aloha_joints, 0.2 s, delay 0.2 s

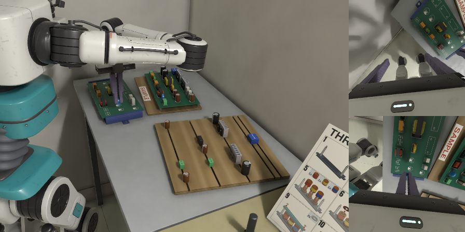R joints 72 65 -79 137 -99 93 33, 310 -238 79, -1 -1 -100, 61 -79 0, 7. L joints 148 -2 -135 112 -30 47 -118, 345 22 176, 0 1 -100, 0 -100 -1, 128. Torso joints 349. Base. Camera -607 -643 643, 82 17 -54, 23 -97 3
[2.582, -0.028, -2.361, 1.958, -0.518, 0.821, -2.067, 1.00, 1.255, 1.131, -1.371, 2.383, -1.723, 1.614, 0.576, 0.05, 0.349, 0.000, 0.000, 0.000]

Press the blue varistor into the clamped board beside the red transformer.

[2.581, -0.027, -2.361, 1.958, -0.518, 0.821, -2.068, 1.00, 1.229, 0.936, -1.401, 2.357, -1.792, 1.633, 0.746, 0.00, 0.349, 0.000, 0.000, 0.000]
